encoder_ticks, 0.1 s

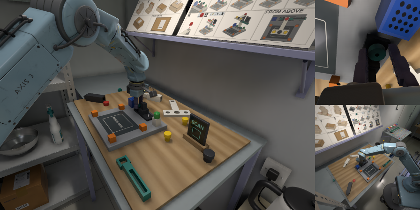R joints 19 44 12 79 -28 67 -104, 646 -130 65, 0 0 -100, 98 -18 0, 32. Torso joints 464. Camera 43 -358 392, 87 19 -44, 24 -97 5
2267,2550,2180,2952,1732,2813,865,32,464

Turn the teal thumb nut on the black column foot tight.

2290,2555,2213,2951,1703,2817,738,24,464
